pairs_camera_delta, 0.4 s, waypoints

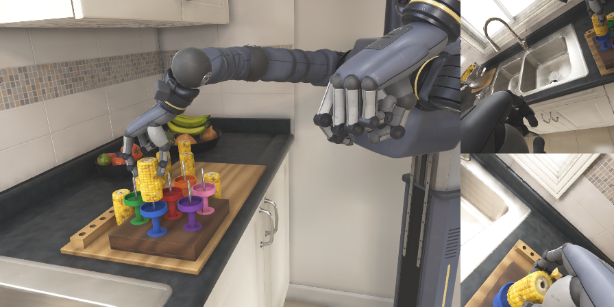R -164 32 738, 6 95 30, -97 -2 24, 35, tips 15 21 124, 24 72 125, 6 71 125, -10 43 56, -22 42 51. L 152 -7 419, 5 95 30, 99 -8 7, 6, tips 17 -32 106, 18 -63 108, 7 -43 74, -10 -40 66, -22 -39 60. Base. Camera 437, -6 -95 -31

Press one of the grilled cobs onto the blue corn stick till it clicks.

R: position x=+2 y=+37 z=+12 grip=-15 thumb thumb_x=+3 thumb_y=+28 thumb_z=-8 index index_x=-2 index_y=-15 index_z=-4 middle middle_x=+0 middle_y=-12 middle_z=-4 ring ring_x=+0 ring_y=+0 ring_z=+0 little little_x=+0 little_y=+0 little_z=+0 | L: position x=+0 y=+0 z=+0 grip=-1 thumb thumb_x=+0 thumb_y=+0 thumb_z=+0 index index_x=+0 index_y=+0 index_z=+0 middle middle_x=+0 middle_y=+0 middle_z=+0 ring ring_x=+0 ring_y=+0 ring_z=+0 little little_x=+0 little_y=+0 little_z=-1 | base forward=+0 left=+0 turn_left=+0.0
